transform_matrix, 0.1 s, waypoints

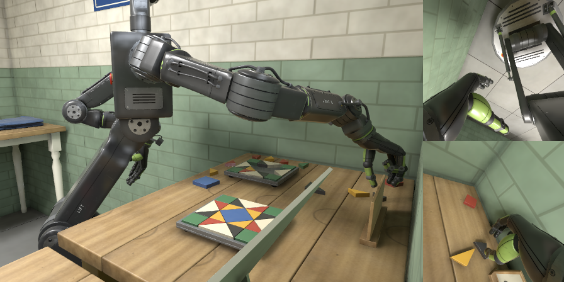R 604 -421 872, 8 -12 -99, 98 -17 10, 33, tips 15 23 125, 24 71 125, 6 70 126, -10 40 67, -21 39 60. L -63 192 755, -86 -22 -46, -39 -32 87, 96, tips 15 12 123, 21 -106 124, 4 -106 125, -13 -107 122, -28 -104 102. Base. Camera -24 -1025 1135, 25 94 -21, 97 -26 0
right matrix: 0.180 0.981 0.077 0.604 0.978 -0.170 -0.118 -0.421 -0.103 0.097 -0.990 0.872; gripper: 0.033; thumb: 0.015 0.023 0.125; index: 0.024 0.071 0.125; middle: 0.006 0.070 0.126; ring: -0.010 0.040 0.067; little: -0.021 0.039 0.060
left matrix: 0.334 -0.385 -0.860 -0.063 -0.923 -0.320 -0.215 0.192 -0.192 0.866 -0.463 0.755; gripper: 0.096; thumb: 0.015 0.012 0.123; index: 0.021 -0.106 0.124; middle: 0.004 -0.106 0.125; ring: -0.013 -0.107 0.122; little: -0.028 -0.104 0.102
base: 0.000 0.000 0.000

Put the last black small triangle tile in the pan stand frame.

right matrix: 0.463 0.886 0.009 0.599 0.886 -0.463 -0.008 -0.425 -0.003 0.012 -1.000 0.863
left matrix: 0.336 -0.391 -0.857 -0.063 -0.923 -0.318 -0.217 0.192 -0.188 0.864 -0.467 0.755
